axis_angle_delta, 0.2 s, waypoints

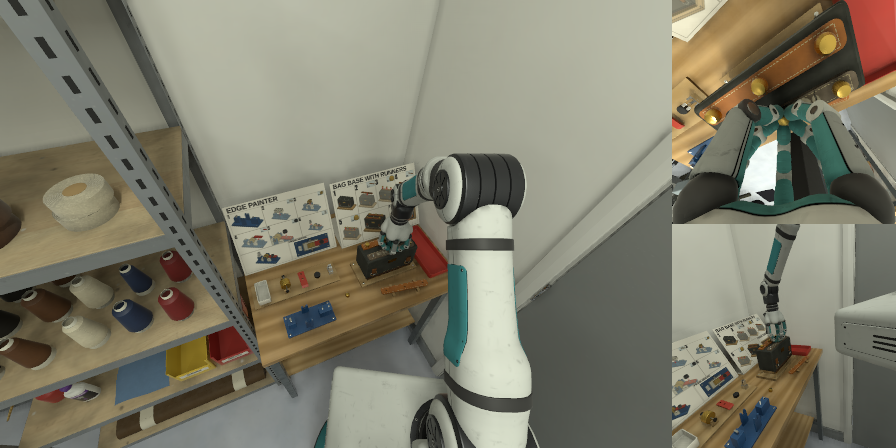R 630 60 168, 0 0 -100, -84 -54 0, 13, tips 0 -14 146, 13 -4 145, 8 11 145, -9 12 145, -14 -5 145. Base. Camera 22 197 953, 66 8 -75, 12 -99 0

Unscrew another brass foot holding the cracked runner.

position: -0.1 0.0 0.0; rotation: 0.00 0.00 1.00 25.0; gripper: 0.0; thumb: 0.0 0.4 -0.2; index: -0.5 0.2 -0.2; middle: -0.3 -0.5 -0.3; ring: 0.3 -0.3 -0.2; little: 0.6 0.2 -0.3
base: 0.0 0.0 0.0
